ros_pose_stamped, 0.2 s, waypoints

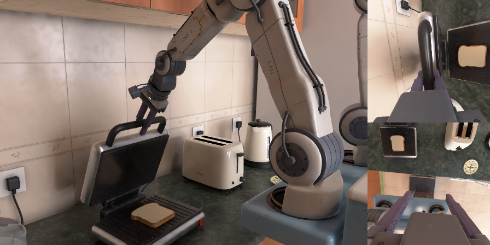R 544 -103 1464, 0 0 -100, 0 -100 0, 80. L 799 168 1236, 59 -2 -81, -81 -6 -59, 21. Camera 67 736 1439, 68 -71 -20, -72 -69 0
right_pose: {position: {x: 0.5445, y: -0.1032, z: 1.4642}, orientation: {x: 1.000, y: 0.000, z: 0.000, w: 0.000}}
right_gripper: {position: 0.0800}
left_pose: {position: {x: 0.7988, y: 0.1678, z: 1.2358}, orientation: {x: -0.692, y: 0.653, z: -0.232, w: 0.204}}
left_gripper: {position: 0.0215}

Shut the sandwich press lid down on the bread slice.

right_pose: {position: {x: 0.5448, y: -0.1032, z: 1.4643}, orientation: {x: 1.000, y: 0.000, z: 0.000, w: 0.000}}
left_pose: {position: {x: 0.7325, y: 0.1632, z: 1.1989}, orientation: {x: -0.711, y: 0.663, z: -0.178, w: 0.152}}
left_gripper: {position: 0.0000}
